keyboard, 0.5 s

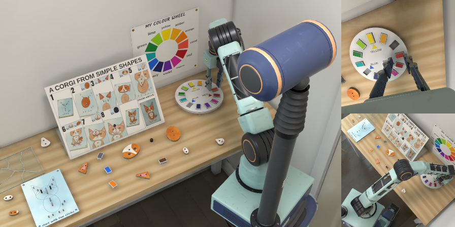R 165 1256 1465, -1 100 1, 90 0 44, 37. Base. Camera 1314, -2 70 71, 100 2 0

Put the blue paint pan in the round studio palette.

> a74 r18 s95 q20 z17
